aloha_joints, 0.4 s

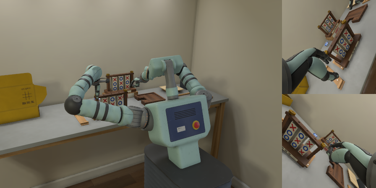R joints 130 41 -68 116 112 -128 145, 499 32 997, 25 1 -97, 97 2 25, 0, tips 28 66 79, 25 92 102, 4 33 54. L joints 99 108 -49 120 128 -84 48, 499 303 997, 0 1 -100, -94 34 0, 41, tips 13 -13 105, 18 -66 106, 4 -66 105. Torso joints 89. Base. Camera -873 755 1526, 82 -46 -34, -48 -88 2
[1.720, 1.884, -0.849, 2.094, 2.243, -1.469, 0.840, 0.50, 0.013, -0.013, 0.105, 0.018, -0.066, 0.106, 0.004, -0.066, 0.105, 2.275, 0.716, -1.192, 2.032, 1.952, -2.241, 2.527, 0.00, 0.028, 0.066, 0.079, 0.025, 0.092, 0.102, 0.004, 0.033, 0.054, 0.089, 0.000, 0.000, 0.000]

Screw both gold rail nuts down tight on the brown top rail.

done
